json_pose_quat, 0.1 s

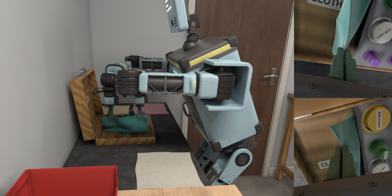R 495 -114 912, 0 -9 -100, -1 -100 9, 2. L 337 -112 912, 0 -8 -100, -1 -100 8, 2. Base. Camera 384 982 1332, -8 -96 -28, -100 8 0
{"right": {"position": [0.495, -0.114, 0.912], "rotation": [0.044, 0.999, -0.004, 0.001], "gripper": 0.002}, "left": {"position": [0.337, -0.112, 0.912], "rotation": [0.041, 0.999, -0.007, 0.001], "gripper": 0.002}, "base": [0.000, 0.000, 0.000]}

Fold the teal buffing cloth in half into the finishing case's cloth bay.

{"right": {"position": [0.495, -0.103, 0.901], "rotation": [0.061, 0.998, -0.004, 0.000]}, "left": {"position": [0.337, -0.102, 0.901], "rotation": [0.057, 0.998, -0.007, 0.000]}}
